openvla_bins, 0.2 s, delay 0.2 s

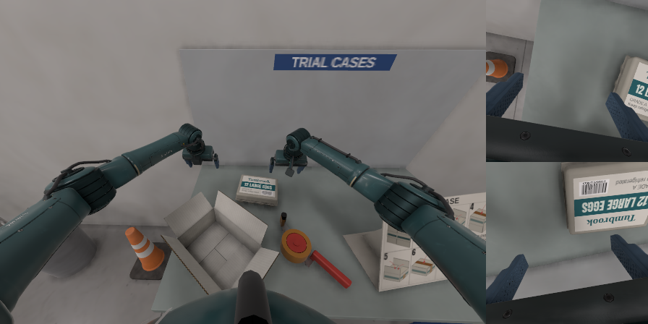R 182 36 705, 1 52 85, -100 -3 3, 110. L -175 13 725, 1 50 86, 100 5 -4, 110. Base. Camera 666, 0 -79 -62

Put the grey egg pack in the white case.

128 128 128 128 128 128 254 128 128 128 128 128 128 255 132 133 121
